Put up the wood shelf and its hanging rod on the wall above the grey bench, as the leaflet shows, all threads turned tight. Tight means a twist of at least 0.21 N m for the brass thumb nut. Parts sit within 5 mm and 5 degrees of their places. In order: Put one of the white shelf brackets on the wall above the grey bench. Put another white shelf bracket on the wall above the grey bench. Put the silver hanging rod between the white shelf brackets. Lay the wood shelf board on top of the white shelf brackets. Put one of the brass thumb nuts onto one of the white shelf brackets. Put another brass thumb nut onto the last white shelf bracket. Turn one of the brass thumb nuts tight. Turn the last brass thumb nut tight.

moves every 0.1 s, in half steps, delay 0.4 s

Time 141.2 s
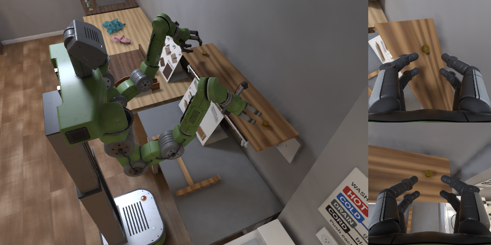C547 R573684430574565518541478412045t519469646i518531647m482530646r482470646e492711410 L520685561564566539573432493046t519531647i518469646m482469647r482531647e449711517

hold
L497498499
hold
hold
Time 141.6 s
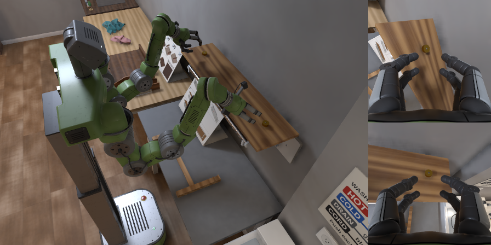C547 R573684430574565518541478412045t519469646i518531647m482530646r482470646e492711410 L520684561565566539573432493046t519531647i518469646m482469647r482531647e449711517

hold
hold
hold
hold
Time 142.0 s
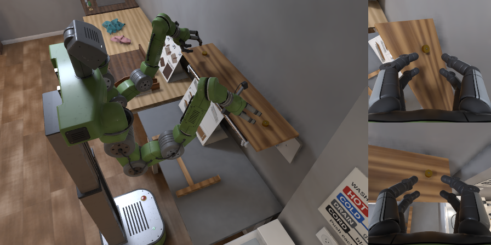C547 R573684430574565518541478412045t519469646i518531647m482530646r482470646e492711410 L520685561565566539573432493046t519531647i518469646m482469647r482531647e449711517

hold
